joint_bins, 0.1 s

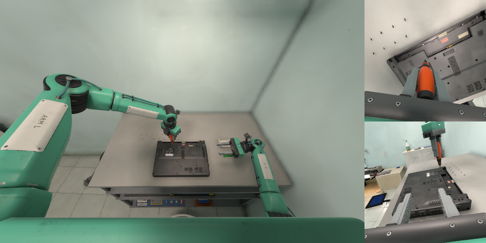R joints 10 18 6 79 -81 99 -90, 526 -228 118, -1 99 -12, 100 1 0, 50. L joints 95 17 -124 91 91 -56 -144, 595 64 141, 5 -1 -100, -60 -80 -3, 26. Torso joints 768. Base. Head 0 46. Camera 136 -1 760, 69 0 -72, 0 -100 0

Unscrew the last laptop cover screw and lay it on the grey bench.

128 128 128 128 128 128 128 116 126 125 130 125 131 125 115 0 128 128 128 128 128 128
